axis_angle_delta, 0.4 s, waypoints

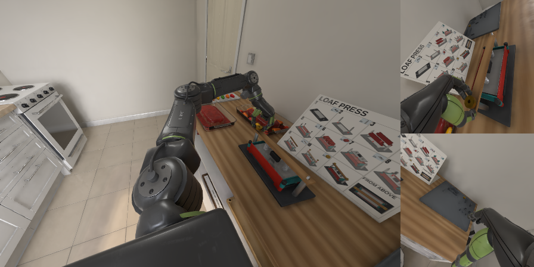R 282 -286 365, 0 0 -100, 100 0 0, 96, tips 15 -12 123, 21 106 124, 4 106 125, -12 107 122, -28 104 102. L 495 493 135, -1 2 -100, -65 76 2, 30, tips 15 -22 124, 24 -69 126, 6 -66 125, -10 -43 56, -22 -41 51. Base. Head 71 37. Camera 51 83 500, 26 75 -61, 94 -33 0

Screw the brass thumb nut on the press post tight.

right position: -0.1 0.0 0.0; rotation: -0.90 -0.44 -0.02 0.1; thumb: 0.0 0.0 0.0; index: 0.0 0.0 0.0; middle: 0.0 0.0 0.0; ring: 0.0 0.0 0.0; little: 0.0 0.0 0.0
left position: -0.2 0.0 0.1; rotation: -0.01 -0.02 1.00 38.8; gripper: 3.6; thumb: 0.1 0.2 0.0; index: -0.1 -0.4 0.0; middle: 0.1 -0.6 0.1; ring: 0.0 0.3 0.8; little: 0.0 0.2 0.6
base: 0.0 0.0 0.0
